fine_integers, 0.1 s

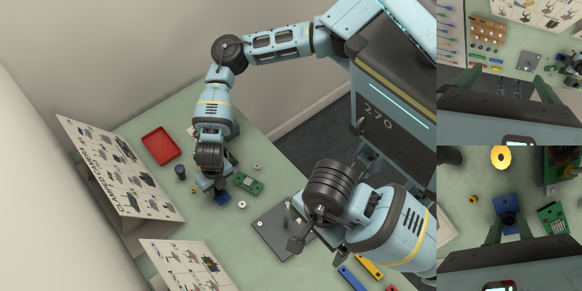R 492 -275 29, 0 0 -100, -100 0 0, 31. L 485 116 405, 0 0 -100, 0 -100 0, 110. Base. Camera 761 294 1208, -26 -50 -83, -81 58 -9
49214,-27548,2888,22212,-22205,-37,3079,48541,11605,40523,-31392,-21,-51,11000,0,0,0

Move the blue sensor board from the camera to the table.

49156,-27666,1825,22235,-22233,-13,1878,48525,11614,40528,-31397,-22,-49,11000,-14,2,0
